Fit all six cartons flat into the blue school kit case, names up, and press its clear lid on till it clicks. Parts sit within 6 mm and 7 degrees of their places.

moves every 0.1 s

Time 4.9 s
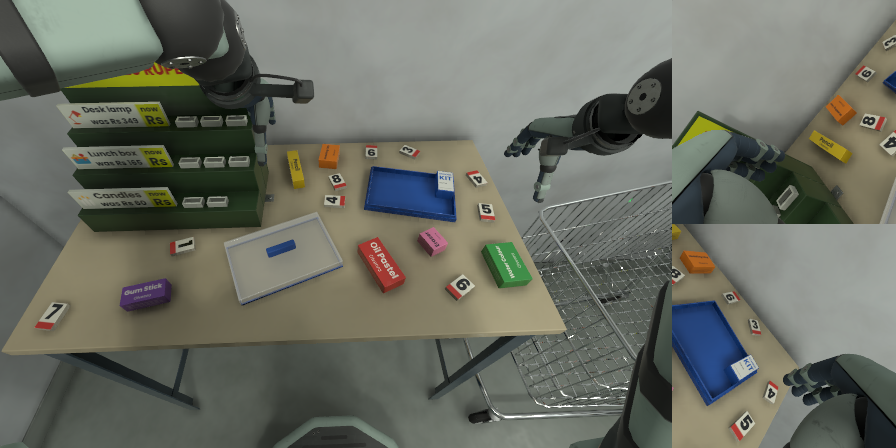C552 R571582337500600500496500600081t513490603i518589604m503590605r489590602e534508264 L472573346500600499504499400080t513510603i518411604m503411605r489410602e430512269

R500499499 L500499499
hold
Ri501500500r500491501
Rm501500500r500464495
Ri502500500m502500500r502447473
Rr502457456
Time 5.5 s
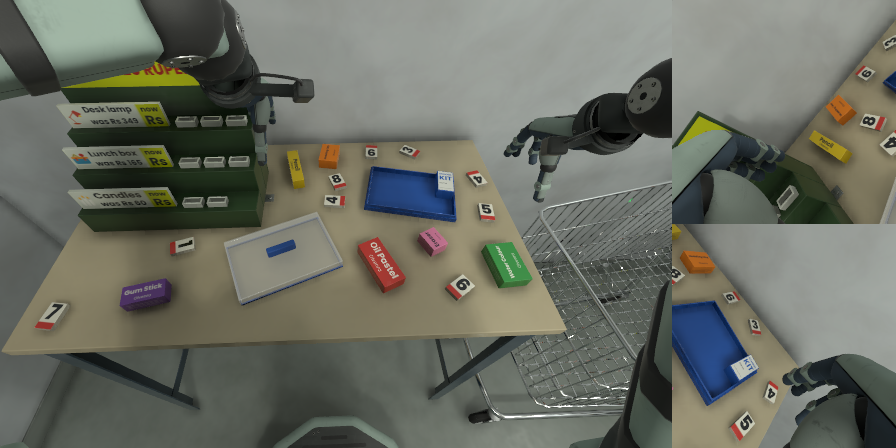C552 R571582337500600500496500600081t513490603i519589604m504590605r489553596e534508264 L472573346500600499504499400080t513510603i518411604m503411605r489410602e430512269

Rr502481464
Rr501496482
Rr500499494
Rr500500495
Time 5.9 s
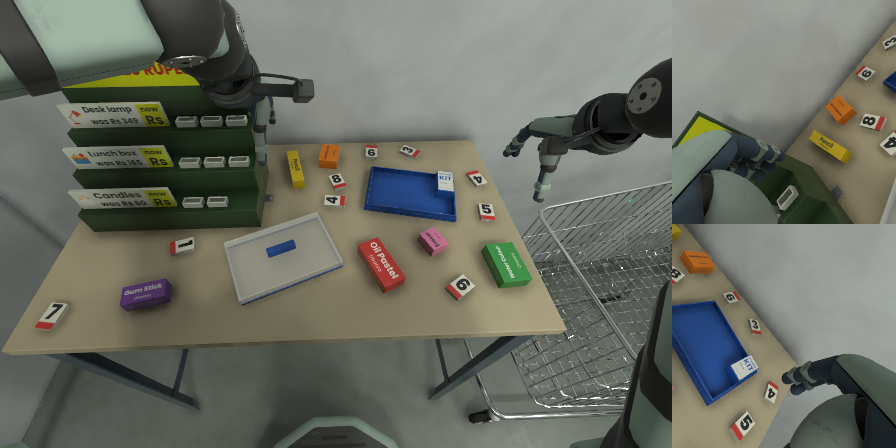C552 R571582337500600500496500600081t513489603i520589604m505590605r492533559e534508264 L472573346500600499504499400080t513510603i518411604m503411605r489410602e430512269

R500500499
R500503500499501500500r500501498
R500509502498503500500e502502505
R500515505497506500500e504502507
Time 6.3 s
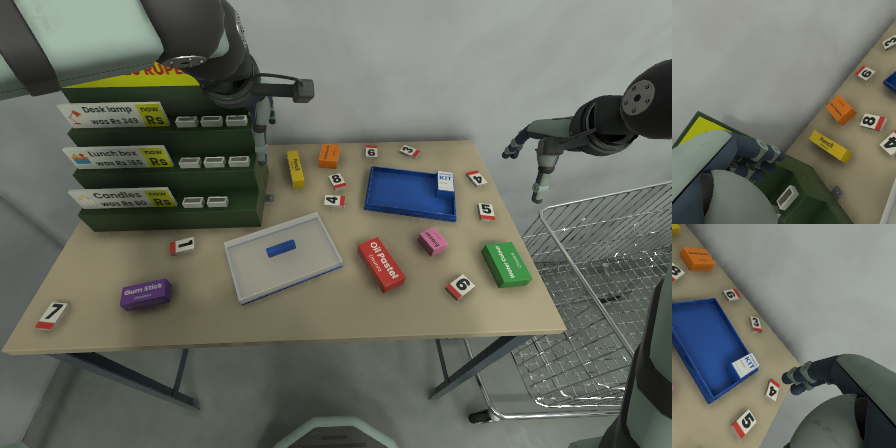C552 R571583338500600498498502600081t513489603i520589604m505590605r491534556e535508265 L472573346500600499504499400080t513510603i518411604m503411605r489410602e430512269

R500520507496508500500e506503509
R499525509495510500500e507504512
R498530509494512500500e507505514
R496533509494513499500e508506516
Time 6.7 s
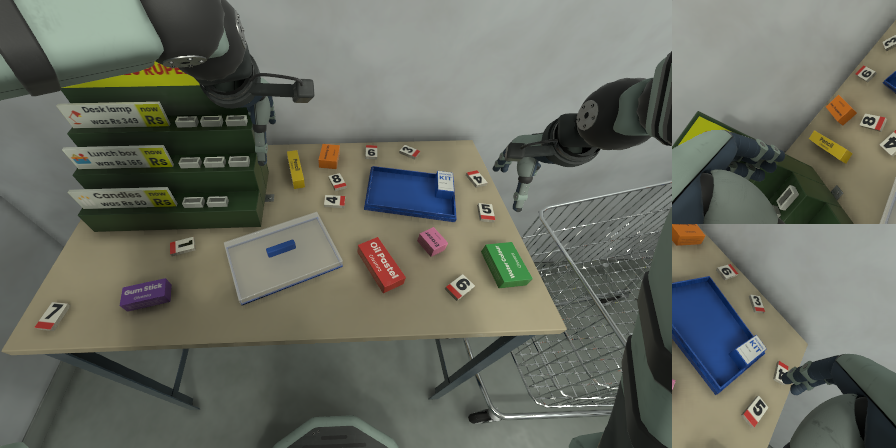C552 R571594342499600491512509599081t513489603i520589604m505590605r491534556e537510269 L472573346500600499504499400080t513510603i518411604m503411605r489410602e430512269

R494535509495514498500e509508517
R492534509496515498500e509509517
R490534508496517498500e510510518
R488531506498518497500e510510519
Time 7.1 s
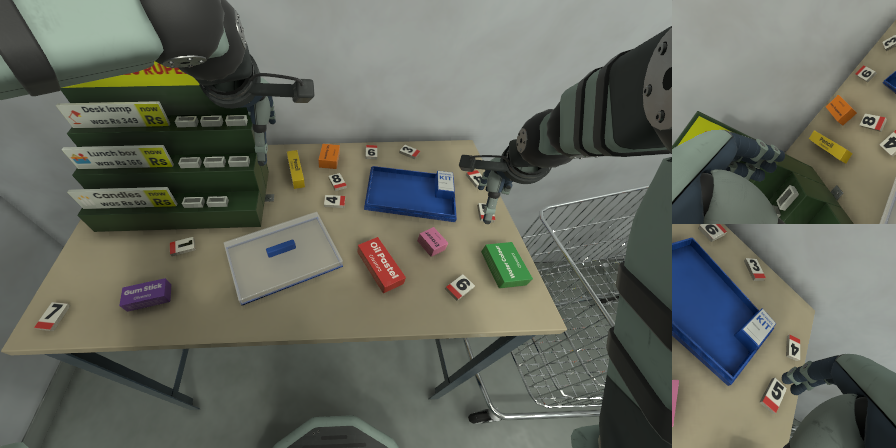C552 R568608345499599484533516593081t513489603i520589604m505590605r491534556e541513276 L472573346500600499504499400080t513510603i518411604m503411605r489410602e430512269

R485528504499518497500e510511518
R484523502501517497500e510512518
R483519501502518497500e511513517
R483513500503518497500e511513517
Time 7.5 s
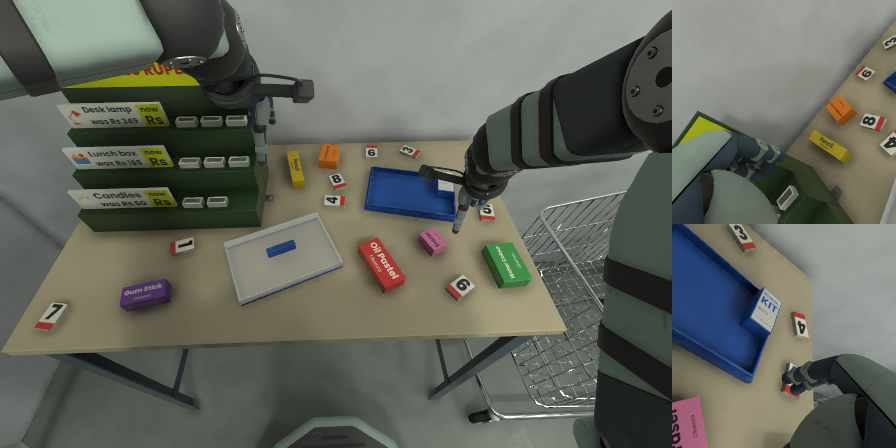C552 R561619347498599484557514581081t513489603i520589604m505590605r491534556e546517283 L472573346500600499504499400080t513510603i518411604m503411605r489410602e430512269

R484509498504517497500e510513515
R486504496505516497500e509512514
R487500496505516498500e509512513
R489496495505515498500e508511511
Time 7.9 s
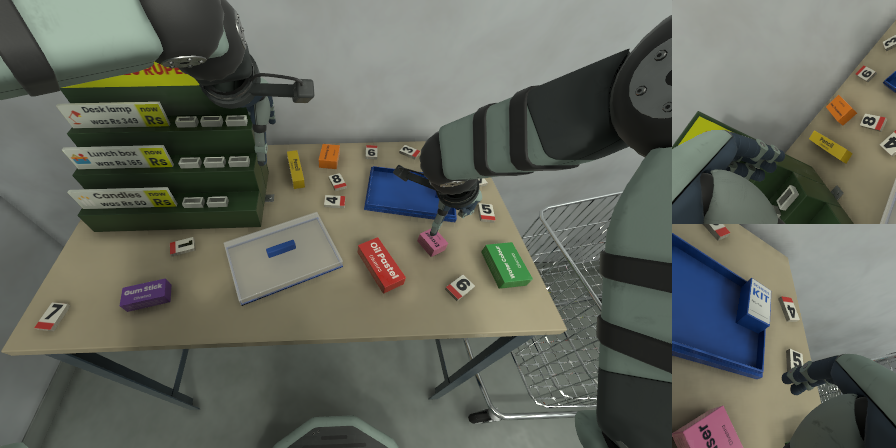C552 R555622346498600491575507566081t513489603i520589604m505590605r491534556e550522288 L472573346500600499504499400080t513510603i518411604m503411605r489410602e430512268

R491494495505513498500e507510510
R493493495505512499500e506509508
R495494495504510499500e505508507
R497494495503507499500e503506505
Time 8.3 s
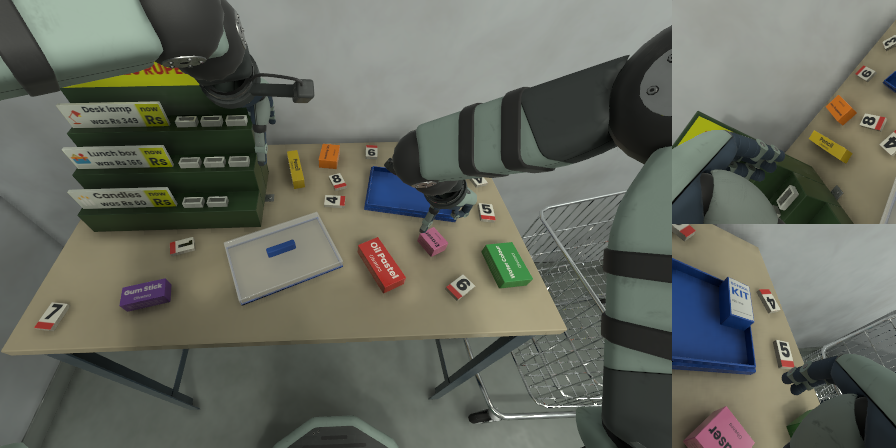C552 R552619345499600498586502552081t513489603i520589604m505590605r491534556e553525291 L472573346500600499504499400080t513510603i518411604m503411605r489410602e430512269

R498495496502505499500e502504504
R499497498501503500500e501503503
hold
hold
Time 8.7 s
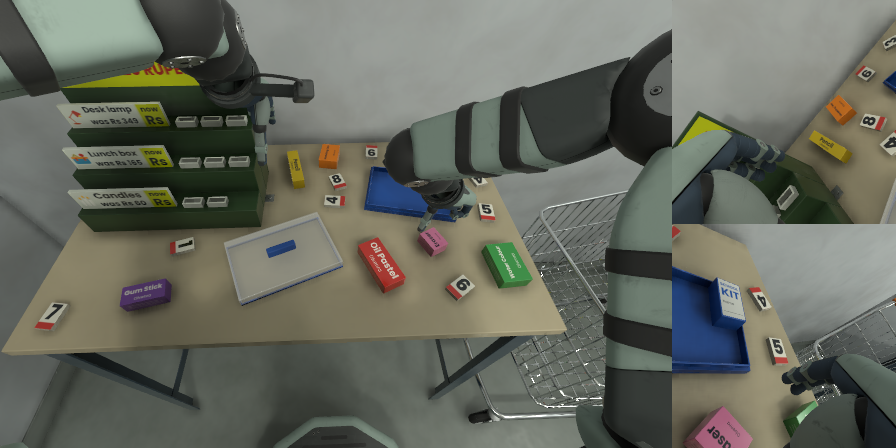C552 R551618344500600500588500547081t513489603i520589604m505590605r491534556e554526292 L472573346500600499504499400080t513510603i518411604m503411605r489410602e430512268

hold
hold
R500499498
hold
R500499498
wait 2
R500501499i500499501
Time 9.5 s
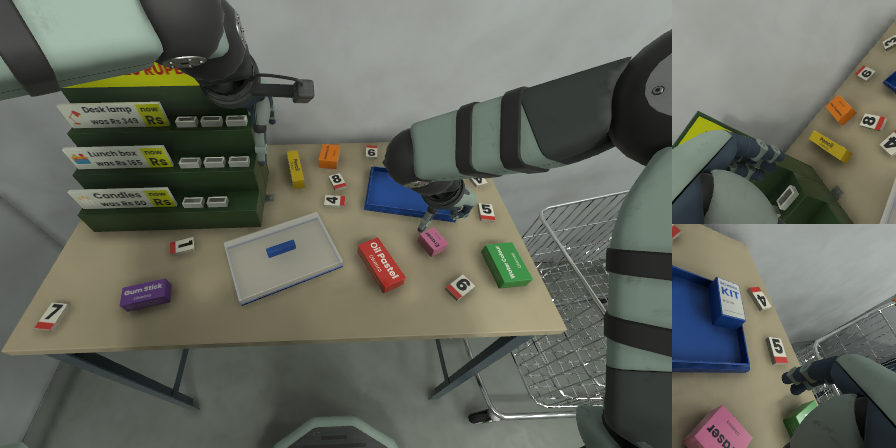C552 R551618344500600500588500548081t513489603i520589604m505590605r491534556e554525292 L472573346500600499504499400080t513510603i518411604m503411605r489410602e430512269

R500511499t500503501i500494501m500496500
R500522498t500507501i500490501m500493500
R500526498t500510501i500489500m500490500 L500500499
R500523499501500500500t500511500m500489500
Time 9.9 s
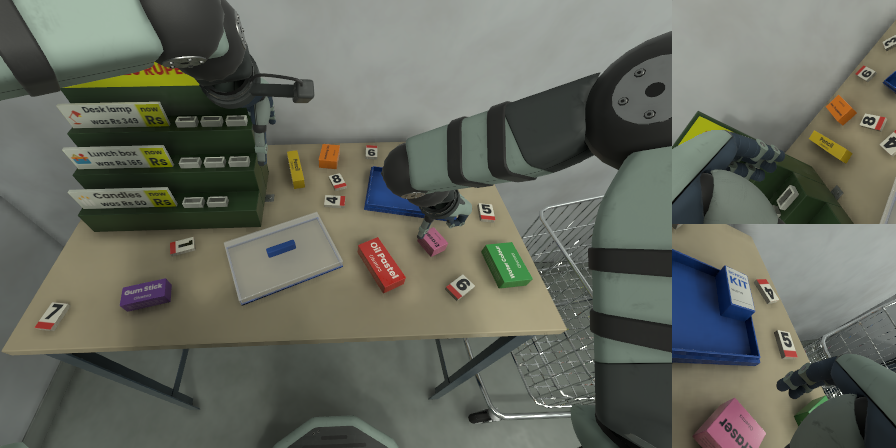C552 R551626344500600499588500548072t513496605i520578606m505583605r491534556e553529295 L472573346500600499504499400080t513510603i518411604m503411605r489410602e430512269

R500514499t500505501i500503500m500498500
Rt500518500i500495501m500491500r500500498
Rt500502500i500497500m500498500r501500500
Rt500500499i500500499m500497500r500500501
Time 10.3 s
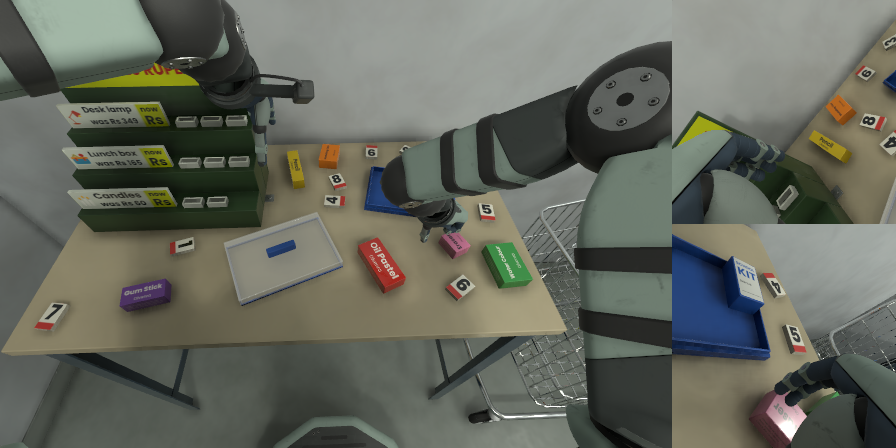C552 R551629344500600500588500548051t513510605i520573606m505574605r492534555e553532297 L472573346500600499504499400080t513510603i518411604m503411605r489410602e430512268

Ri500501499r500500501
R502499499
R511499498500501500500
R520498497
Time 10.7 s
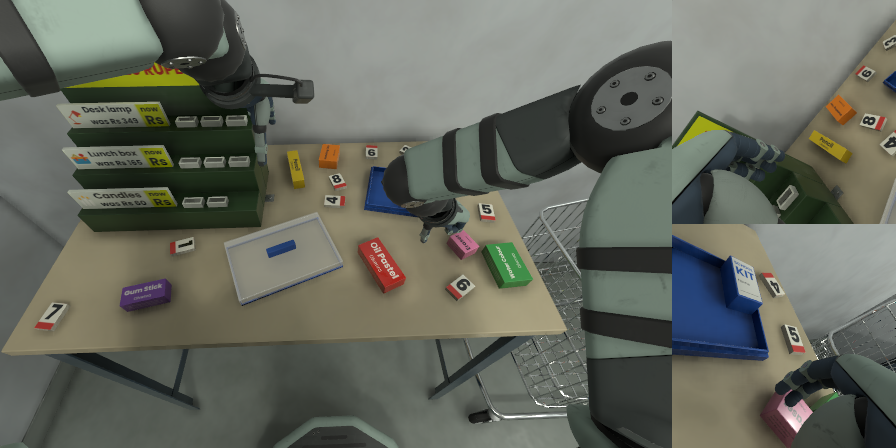C552 R553629344500600500588500547057t513505604i520575605m505574605r492534556e554531296 L472573346500600499504499400080t513510603i518411604m503411605r489410602e430512268

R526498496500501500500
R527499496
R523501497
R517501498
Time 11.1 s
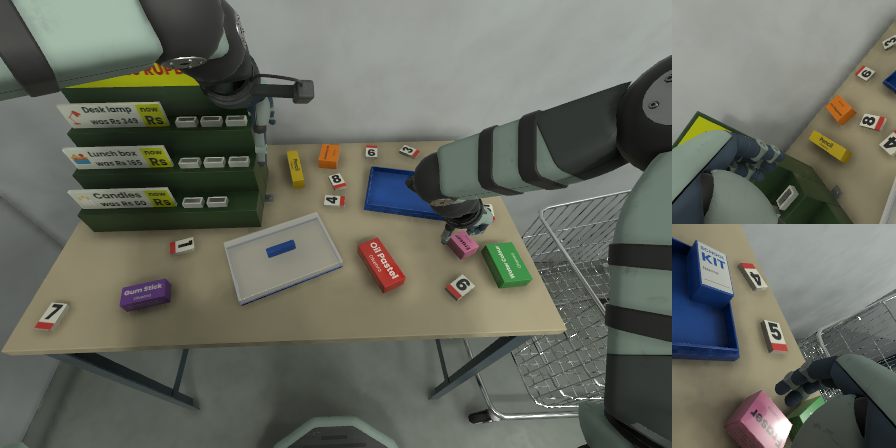C552 R563629343500600500589500546057t513505604i520575605m505574605r492534556e561530295 L472573346500600499504499400080t513510603i518411604m503411605r489410602e430512269

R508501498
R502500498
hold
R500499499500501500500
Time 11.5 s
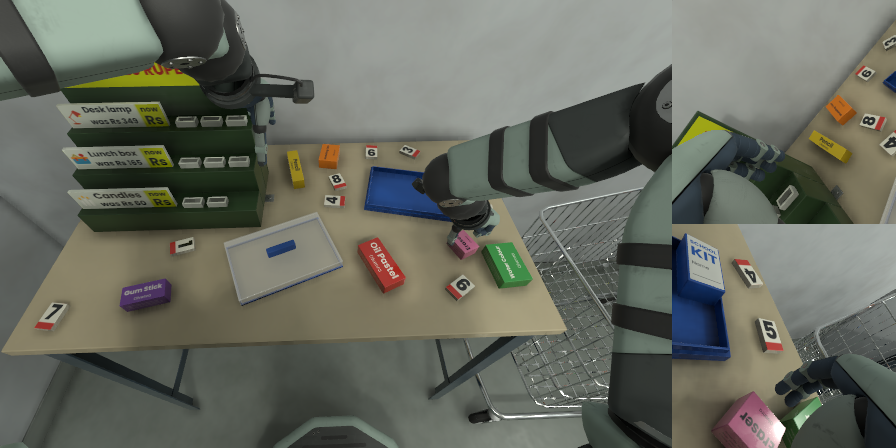C552 R565630342500600500589500546057t513505604i520575605m505574605r492534556e563530295 L472573346500600499504499400080t513510603i518411604m503411605r489410602e430512269

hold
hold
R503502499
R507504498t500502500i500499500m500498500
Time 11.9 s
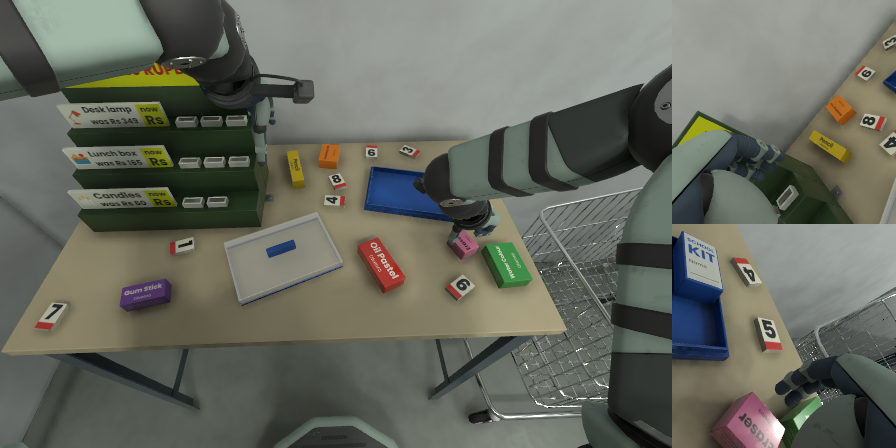C552 R566630342500600500589500546057t513505604i520574605m505574605r492534556e563531295 L472573346500600499504499400080t513510603i518411604m503411605r489410602e430512269

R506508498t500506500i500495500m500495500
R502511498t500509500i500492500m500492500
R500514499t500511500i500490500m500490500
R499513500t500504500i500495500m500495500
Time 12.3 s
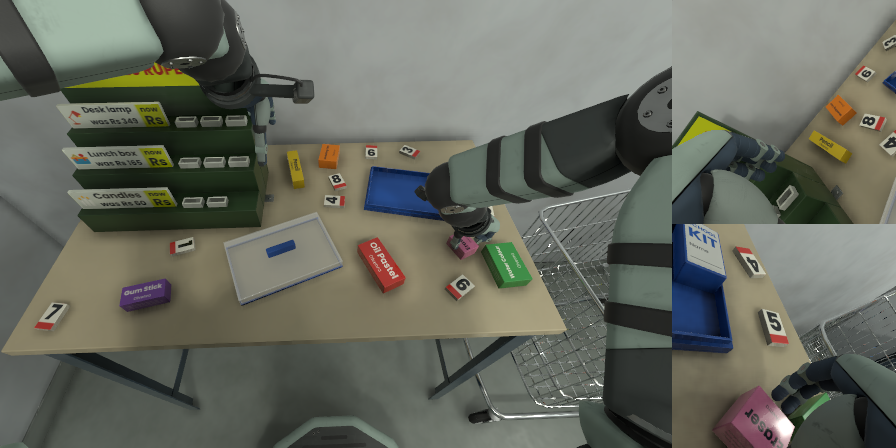C552 R567635342500600500589500546038t513514604i520565605m505565605r492534556e564533297 L472573346500600499504499400080t513510603i518411604m503411605r489410602e430512269

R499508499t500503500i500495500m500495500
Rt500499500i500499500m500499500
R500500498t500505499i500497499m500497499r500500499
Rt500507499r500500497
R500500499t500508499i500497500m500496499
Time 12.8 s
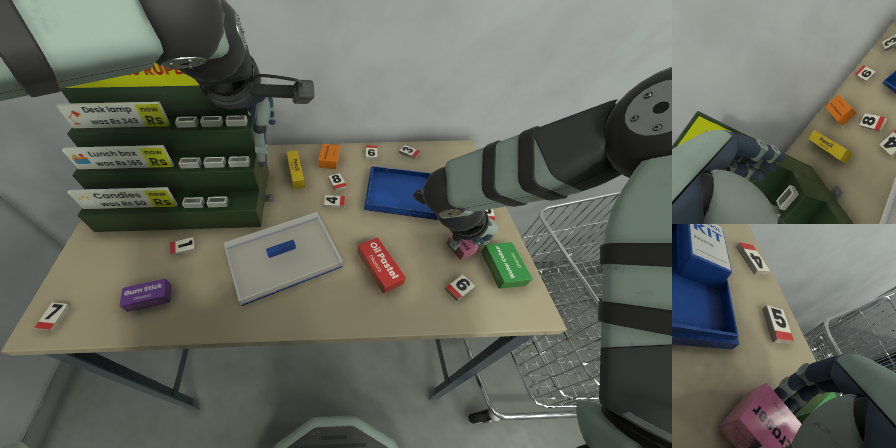C552 R567637342500600500589500546036t513515604i520563605m505563605r492534554e563535298 L472573346500600499504499400080t513510603i518411604m503411605r489410602e430512269

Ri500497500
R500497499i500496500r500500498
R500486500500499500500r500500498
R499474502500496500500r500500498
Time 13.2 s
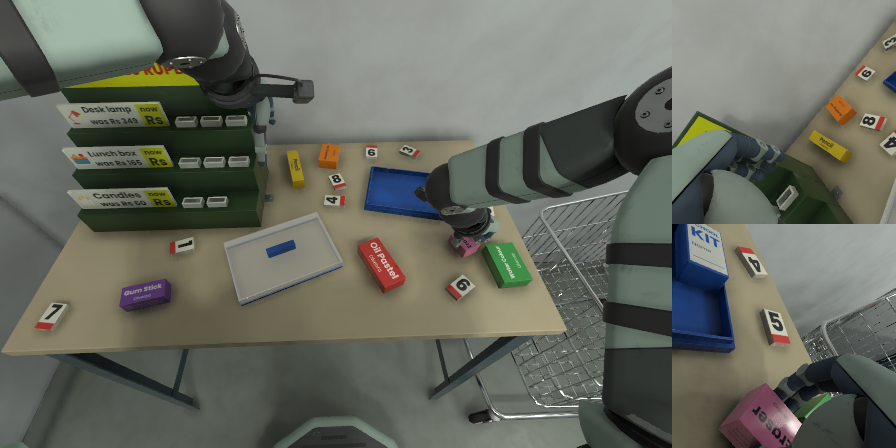C552 R567633342500600500588500547035t513515604i520563605m505563605r492534551e563533296 L472573346500600499504499400080t513510603i518411604m503411605r489410602e430512268

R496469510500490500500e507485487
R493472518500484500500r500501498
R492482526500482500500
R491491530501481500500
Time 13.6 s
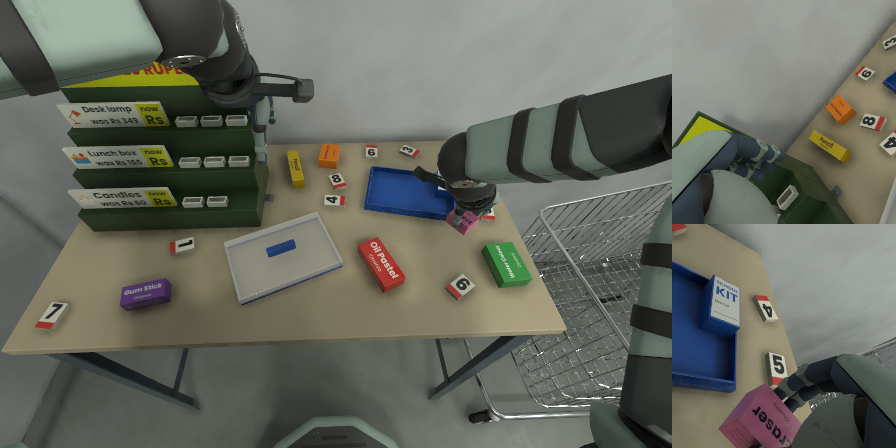C552 R565624351500600500576501565035t513515604i520563605m505563605r492535549e566528292 L472573346500600499504499400080t513510603i518411604m503411605r489410602e430512269

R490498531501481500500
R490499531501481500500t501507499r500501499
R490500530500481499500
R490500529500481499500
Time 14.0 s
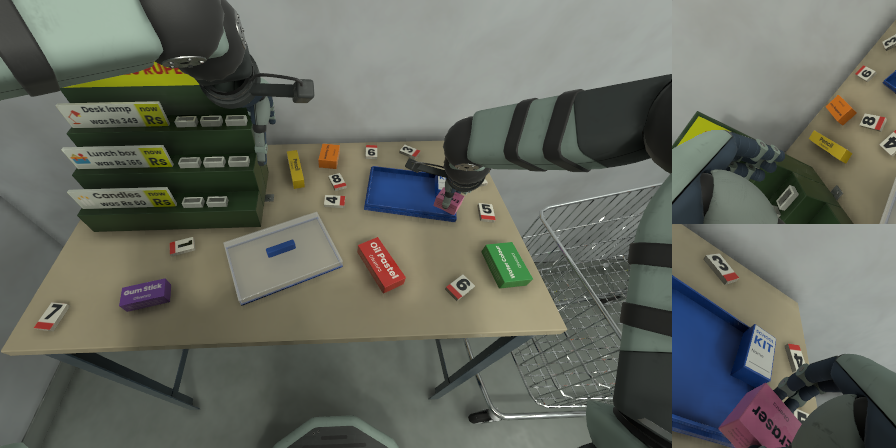C552 R561624364501600499555500583035t513515604i520563605m505563605r492536548e566531294 L472573346500600499504499400080t513510603i518411604m503411605r489410602e430512268

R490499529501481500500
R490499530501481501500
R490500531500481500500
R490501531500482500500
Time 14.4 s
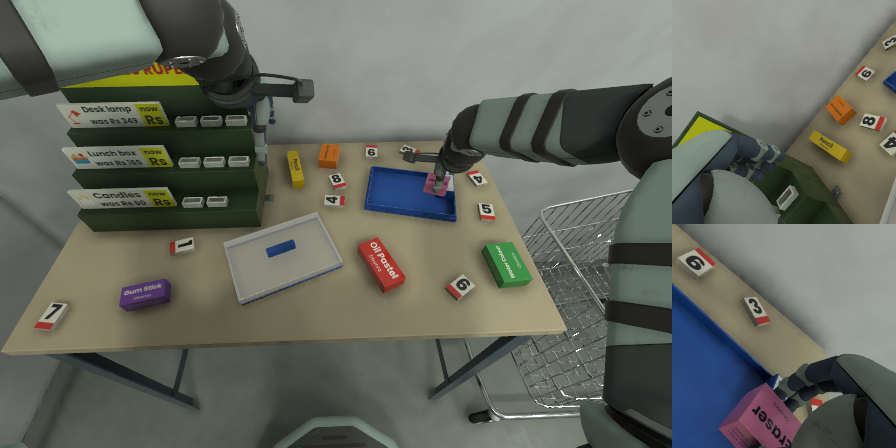C552 R557624378500600500531500595035t513515604i520563605m505563605r492536548e566535297 L472573346500600499504499400080t513510603i518411604m503411605r489410602e430512268

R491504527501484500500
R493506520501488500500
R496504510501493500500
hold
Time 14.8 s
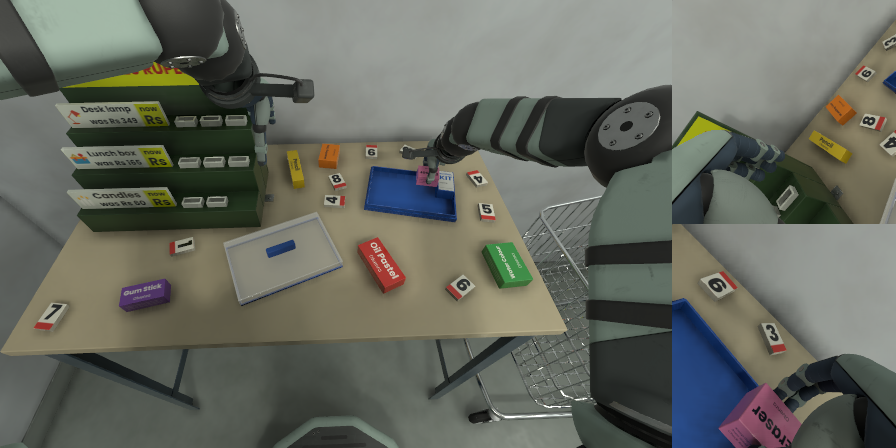C552 R554626385500600500516500599035t513515604i520563605m505563605r492536548e565541300 L472573346500600499504499400080t513510603i518411604m503411605r489410602e430512268

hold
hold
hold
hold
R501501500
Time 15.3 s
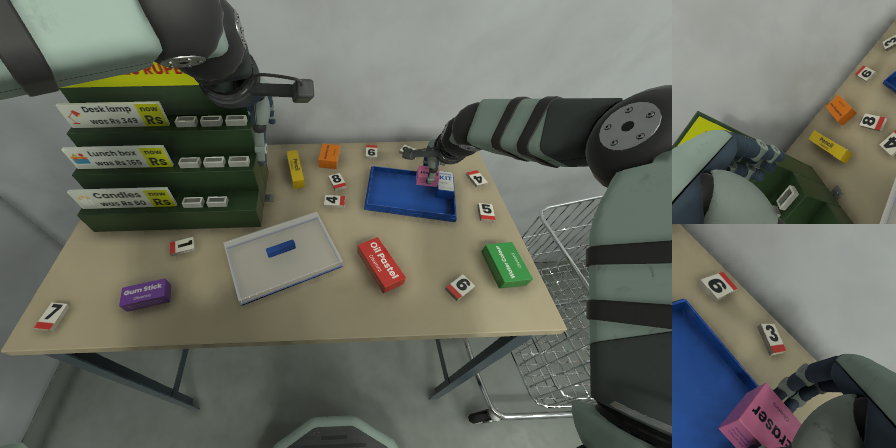C552 R554626385500600501516499599035t513515604i520563605m505563605r492536548e565541301 L472573346500600499504499400080t513510603i518411604m503411605r489410602e430512268

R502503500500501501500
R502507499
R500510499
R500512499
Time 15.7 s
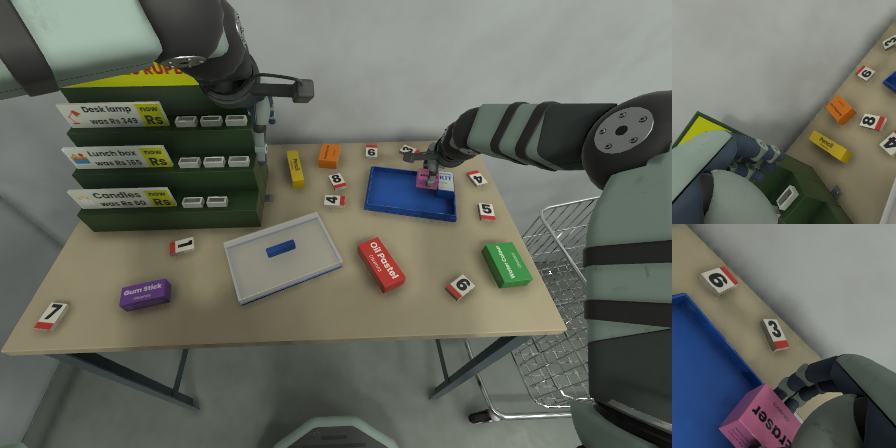C552 R555630385499600500517500599035t513515604i520563605m505563605r492536548e565543302 L472573346500600499504499400080t513510603i518411604m503411605r489410602e430512268

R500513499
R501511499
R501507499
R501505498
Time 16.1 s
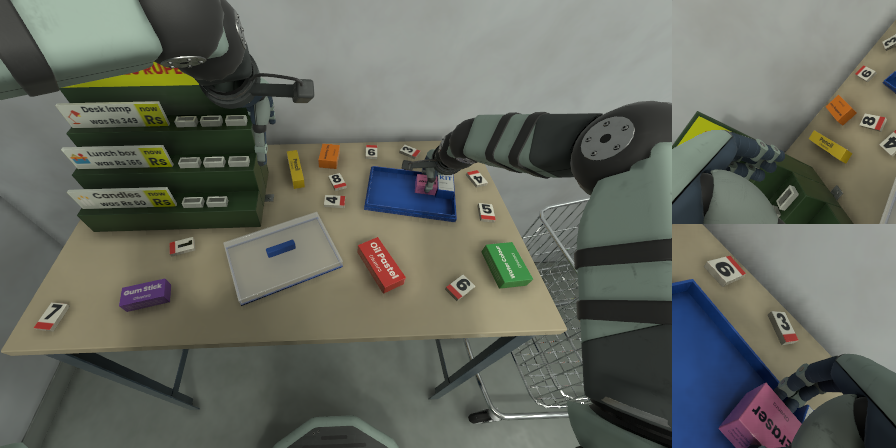C552 R555634385499600500517500599035t513515604i520563605m505563605r492536548e565546303 L472573346500600499504499400080t513510603i518411604m503411605r489410602e430512268

R500504498
hold
hold
hold
hold
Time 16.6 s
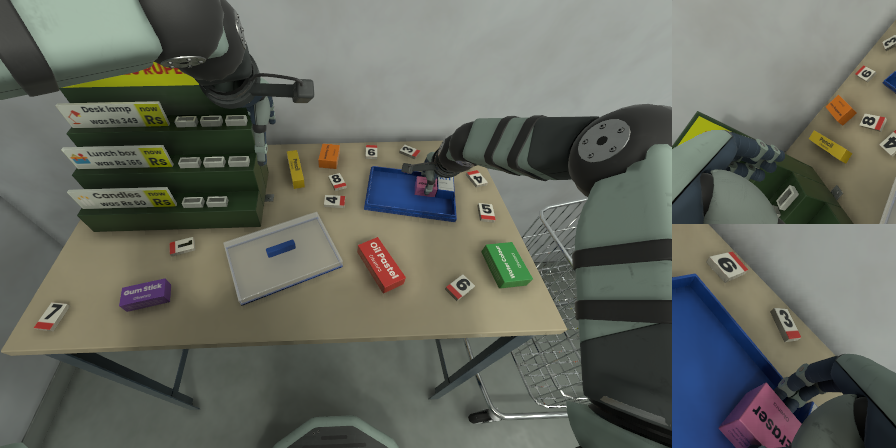C552 R555636385499600500517500599035t513515604i520563605m505563605r492536548e565547303 L472573346500600499504499400080t513510603i518411604m503411605r489410602e430512268

Rt501505500i499497500m500498500
Rt500502500i500499500m500499500
Rt500499500i500501500m500501500
R500498499
R500491499t500499500i500501500m500501500
R501482497500501500500t500501500i500499500m500499500
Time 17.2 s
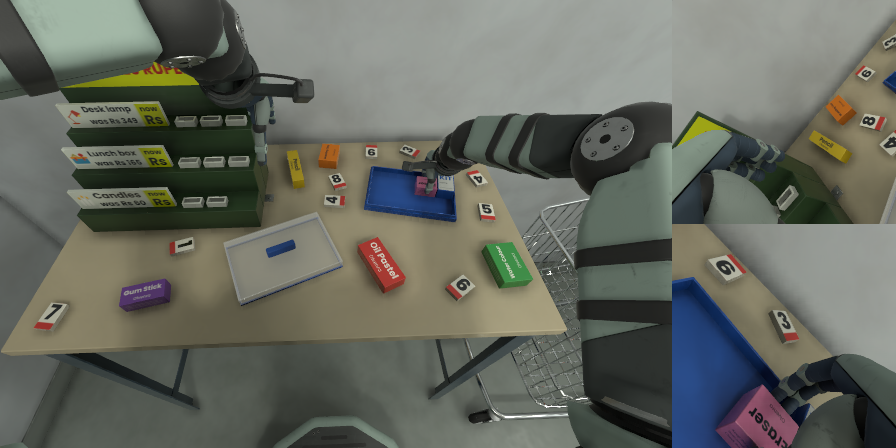C552 R555633385499600500517500599038t513514605i520564606m505564605r492536548e565546303 L472573346500600499504499400080t513510603i518411604m503411605r489410602e430512268

R509479487500506500500t500499500i500502500m500502500
R518483476500512500500t500495500i500506500m500505500r500499502
R525490469500516500500t500491500i500509500m500509500r500499504
R527495467499518500500t500489500i500510500m500511500r500499505
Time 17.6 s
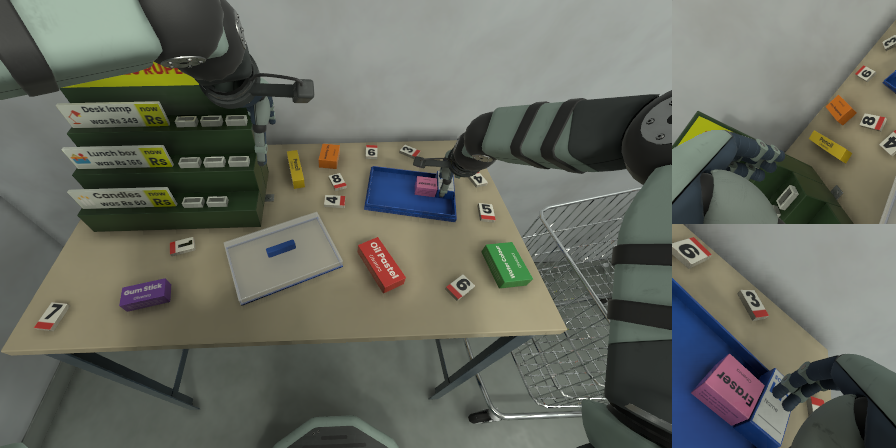C552 R563628376499600501534500594051t513508605i520571606m505571605r492535551e570538298 L472573346500600499504499400080t513510603i518411604m503411605r489410602e430512268

R526498467499520500500t500490500i500509500m500510500r500499504
R525499467499520500500r500499503
R525499468500519499500e511494492
R525499469500519499500
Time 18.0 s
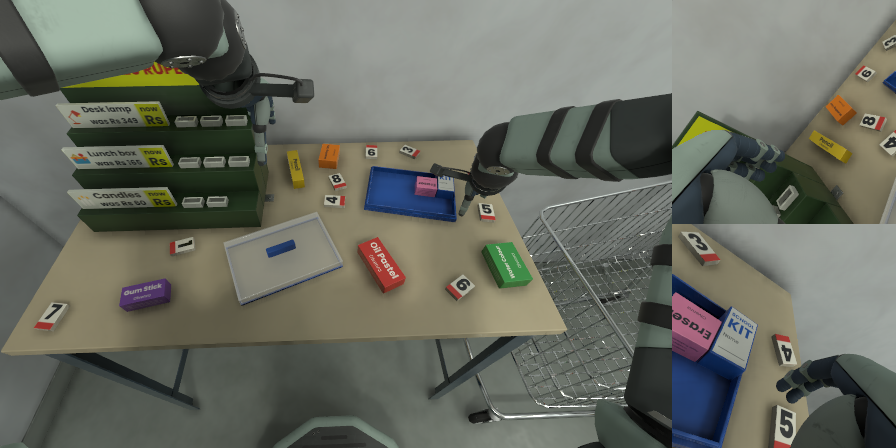C552 R574628362500600500559500581066t513500605i520578606m505579605r492533555e575533293 L472573346500600499504499400080t513510603i518411604m503411605r489410602e430512268

R524499470499520500500r500500501
R523499470499520500500
R523499470500519500500
R524499470500519500500
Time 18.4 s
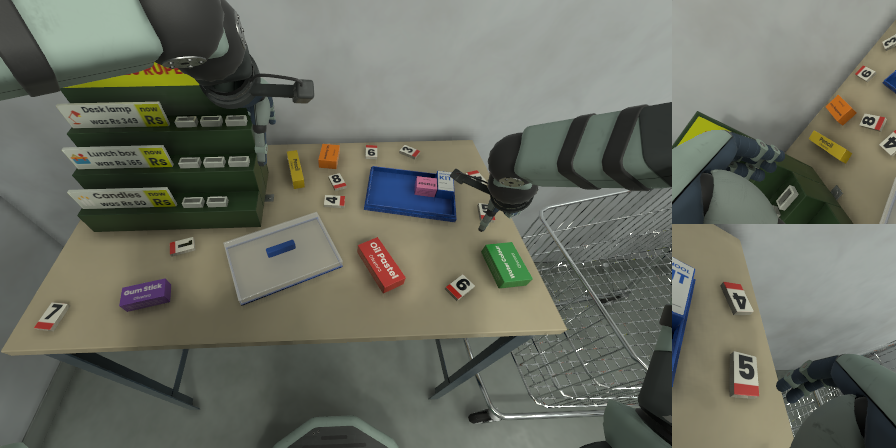C552 R584627350499600500579500561067t513499605i520578606m505579605r492534555e578531290 L472573346500600499504499400080t513510603i518411604m503411605r489410602e430512268

R524499469499519500500
R524499469499519500500
R525499469500520499500
R525499468500520499500
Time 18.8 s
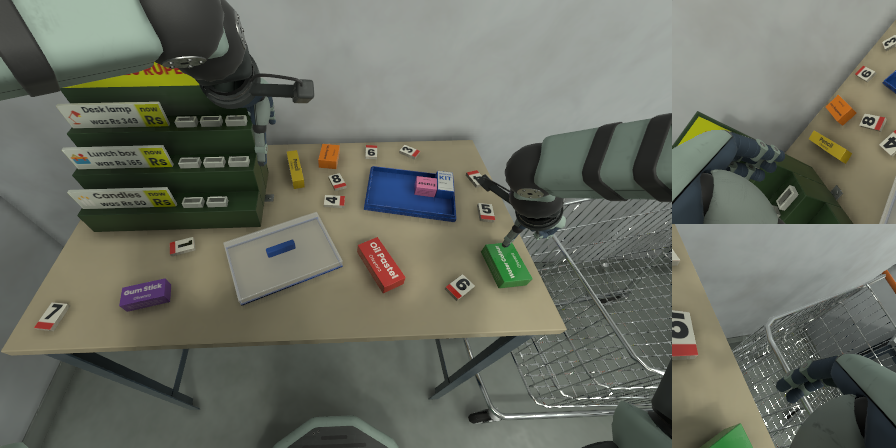C552 R594627338500600500593500536067t513499605i520578606m505579605r492534556e582530287 L472573346500600499504499400080t513510603i518411604m503411605r489410602e430512269

R525498467499519500500
R525498468499518500500
R522499472500515500500
R516500478500511500500
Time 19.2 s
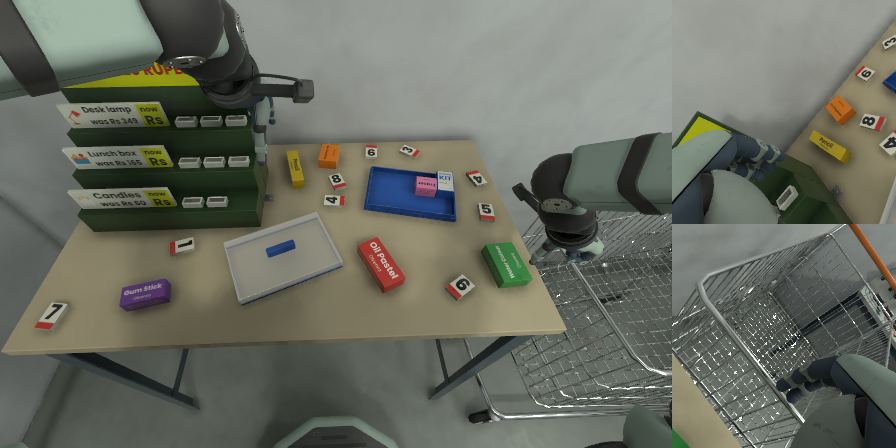C552 R604627326499600500599501513067t513499605i520578606m505579605r492534556e588529282 L472573346500600499504499400080t513510603i518411604m503411605r489410602e430512269

R509499487
hold
hold
hold
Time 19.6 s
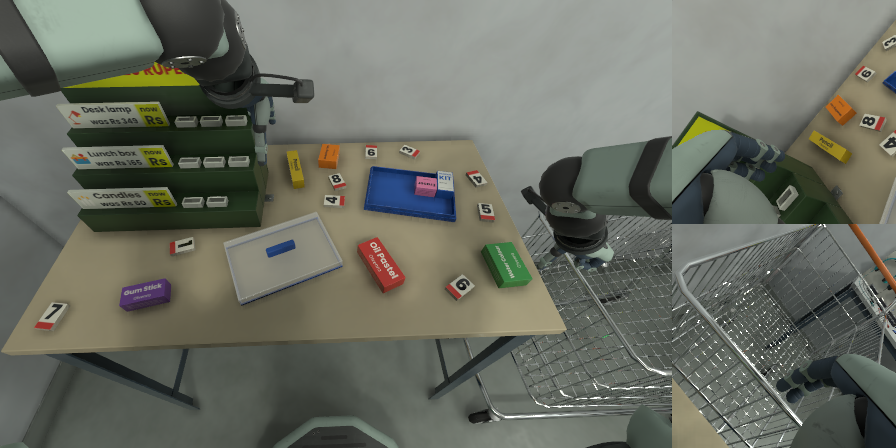C552 R606627323499600499599501510067t513499605i520578606m505579605r492534556e589529281 L472573346500600499504499400080t513510603i518411604m503411605r489410602e430512269

hold
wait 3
R498498499 B499503504
R498498499500501500500 B496513515
R498498499 B491528531
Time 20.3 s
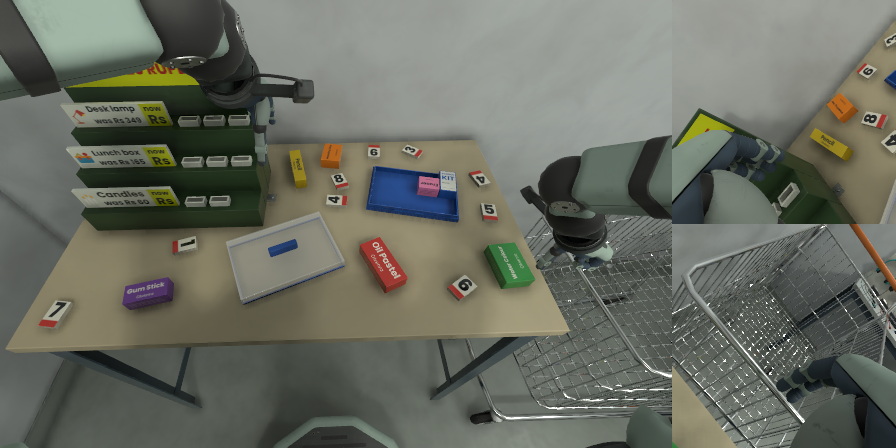C552 R604628323499600499599501510067t513499605i520578606m505579605r492534556e587529280 L471573346499600499504499400080t513510603i518411604m503411605r489410602e428512268

R495497498500500499500 B485541547
B481551558
B479556565
B479558566
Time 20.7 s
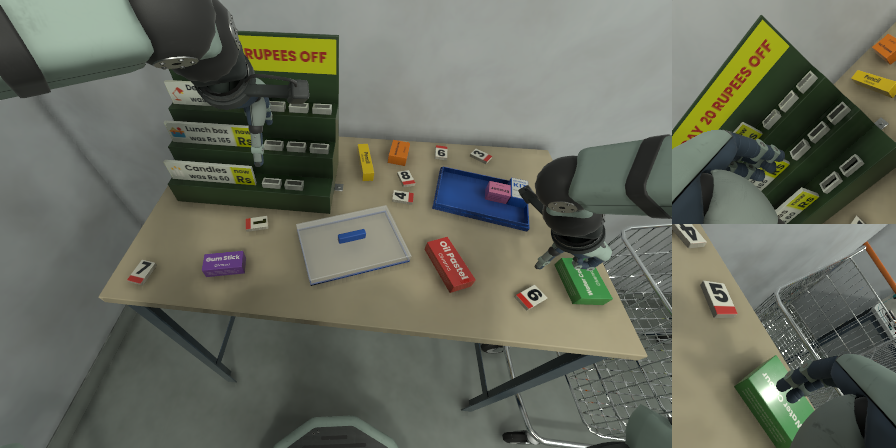C552 R605627323500600499599500510067t513500605i520578606m505579605r492534556e589528280 L471573345500600499504499400080t513510603i518411604m503411605r489410602e429512268

B480553562
B483546554
B487535542
B493522526
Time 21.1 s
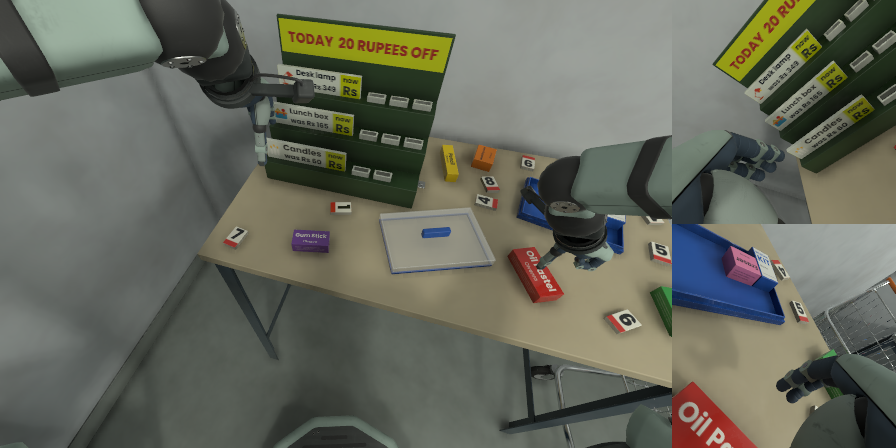C552 R606626324500600499600500510067t513499605i520578606m505579605r492534556e591529281 L472573346500600499504499400080t513510603i518411604m503411605r489410602e432512269

hold
hold
hold
hold
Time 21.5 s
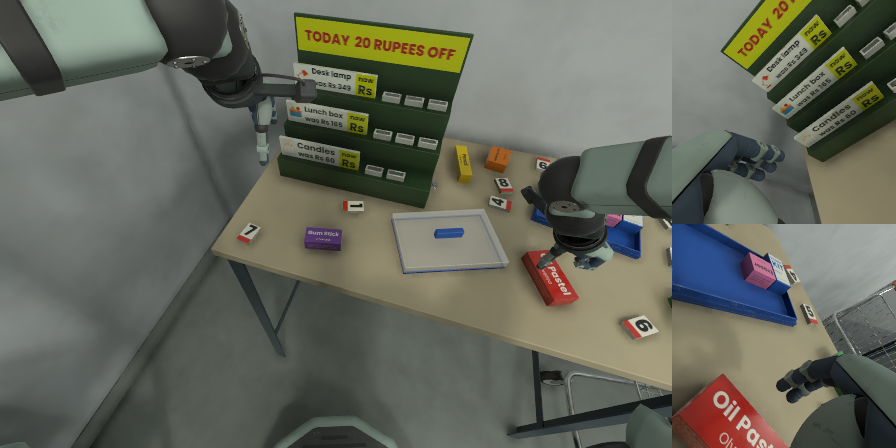C552 R605628324499600499600501510067t513499605i520578606m505579605r492534556e588529281 L472573346499600499504499400080t513510603i518411604m503411605r489410602e430512269

R496496498
hold
hold
hold
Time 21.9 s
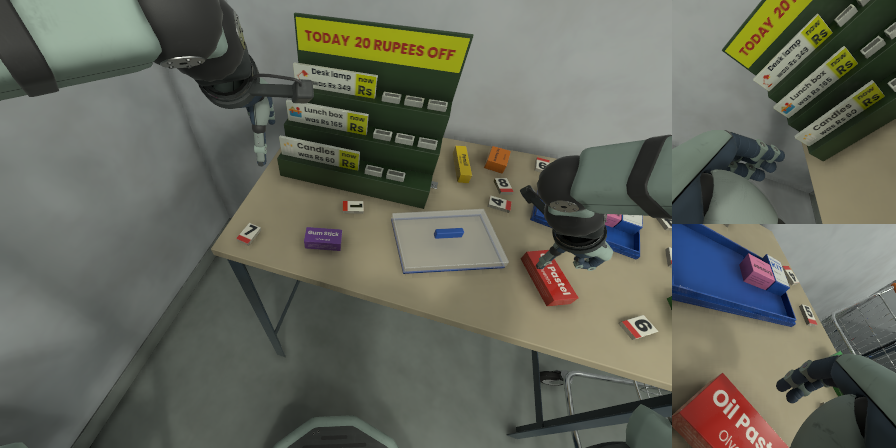C552 R606627324500600499600500510067t513499605i520578606m505579605r492534556e589529281 L472573346500600499504499400080t513510603i518411604m503411605r489410602e430512269

hold
hold
R498507496
R496514495t500502500m500499500
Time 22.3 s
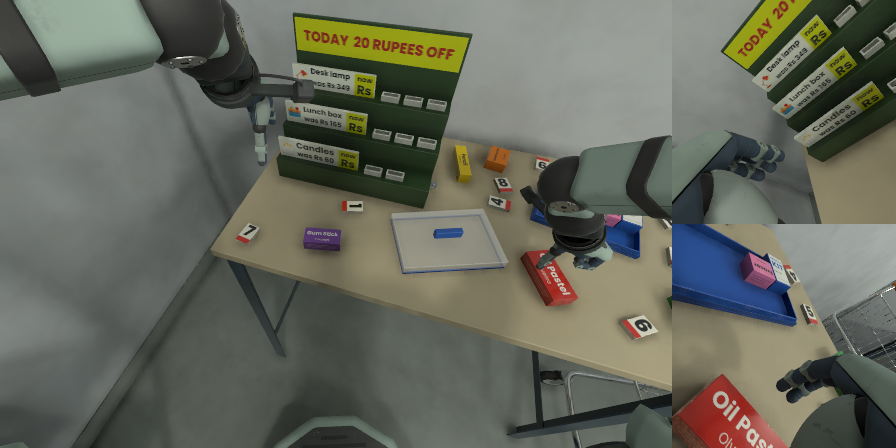C552 R605628323500600499600500510067t513499605i520578606m505579605r492534556e589529281 L472573346499600499504499400080t513510603i518411604m503411605r489410602e430512269

R497516496t500505500i500496500m500495500
R499514498t500508500i500493500m500492500
R500514499t500510500i500490500m500490500
R499513499t500504500i500491500m500495500
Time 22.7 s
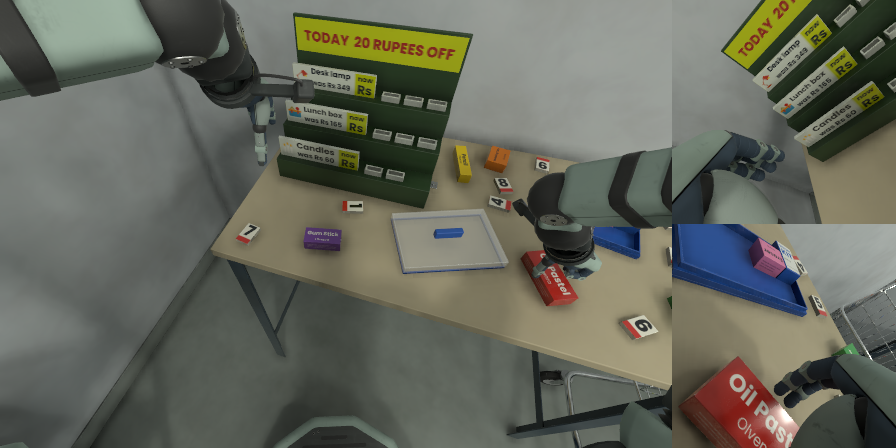C552 R605635322500600499600500510052t513507605i520572606m505571606r492534556e589533285 L472573346500600499504499400080t513510603i518411604m503411605r489410602e430512269

R499508499t500504500i500497500m500495500
Rt500504500
Rt500503500i500499500
Rt500507499i500496499m500497499r500500498
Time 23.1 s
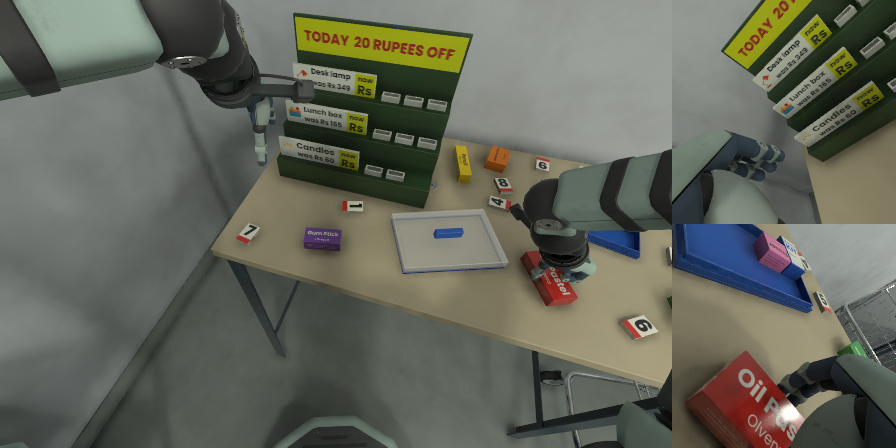C552 R605637323500600499600500510046t513509605i520568606m505568606r492534555e589534286 L472573346500600499504499400080t513510603i518411604m503411605r489410602e430512269

hold
R499499499t500508500i499496500m500495499r500500497
R499497499i499496500
R499485500500498500500r500500498
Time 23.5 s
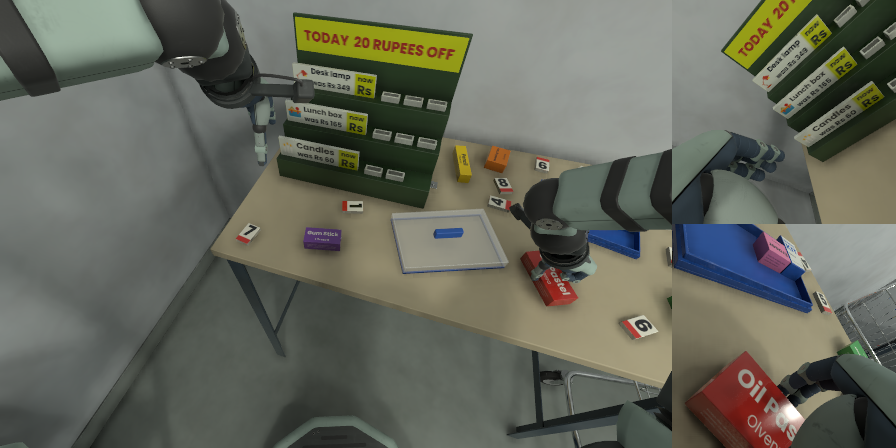C552 R605636322500600499599500510045t513510605i520567605m505567605r492534552e589534286 L472573346500600499504499400080t513510603i518411604m503411605r489410602e430512269

R501473502500496499500r500500498
R506469509500490499500
R512472517500484500500r500500498
R517481524500482500500
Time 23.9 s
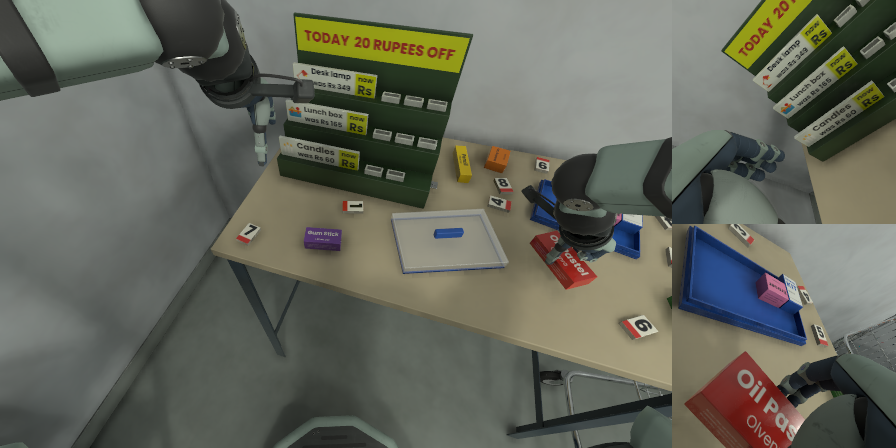C552 R608625328500600499596501527045t513510605i520567605m505567605r492534550e591528279 L472573346500600499504499400080t513510603i518411604m503411605r489410602e430512269

R519491527500481500500
R519497528500481499500r500501499
R518499528501481499500
R517499527501481500500
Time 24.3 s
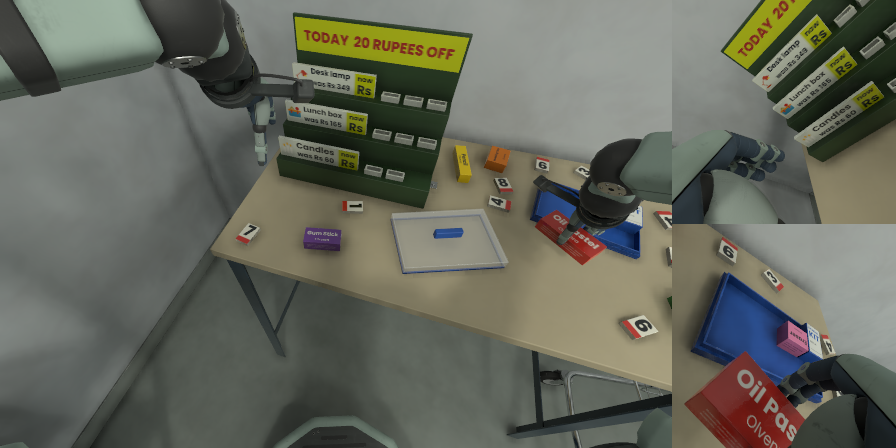C552 R616624340500600499586500552045t513510605i520567605m505567605r492534549e595530276 L472573346500600499504499400080t513510603i518411604m503411605r489410602e430512269

R517499526500480500500
R518499526500480500500r500501499
R518499527501481500500
R518499528501481500500
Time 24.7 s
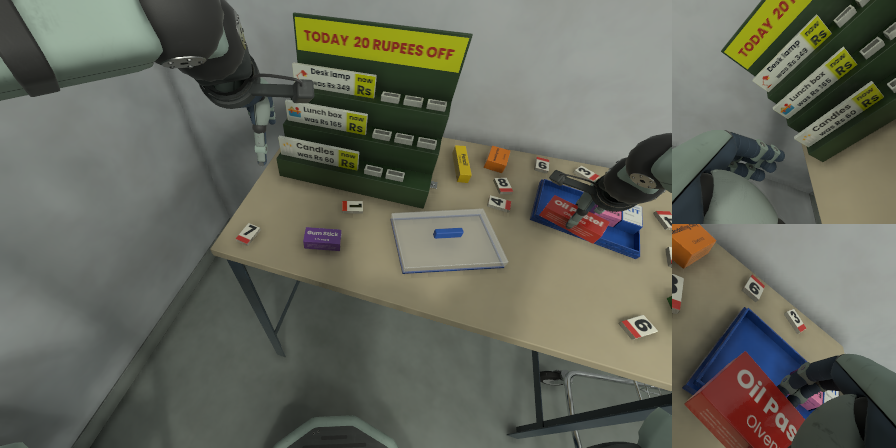C552 R624625352500600499568501573045t513510605i520567605m505567605r492535548e599535276 L471573346500600499504499400080t513510603i518411604m503411605r489410602e430512269

R518501528501482499500
R516503524500484499500
R511505517500488500500
R505504508501493500500
